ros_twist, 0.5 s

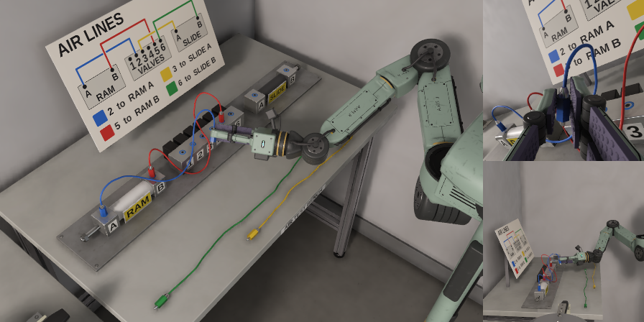R 752 177 957, 86 50 1, 43 -73 -53, 13. Base. Camera 43 858 1879, 47 -51 -72, -73 -68 0

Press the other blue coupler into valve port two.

twist: {linear: {x: 0.103, y: 0.029, z: -0.039}, angular: {x: -0.76, y: -0.25, z: -0.67}}
gripper: {position: 0.000}
cmd_vel: {linear: {x: 0.000, y: 0.000}, angular: {z: 0.000}}
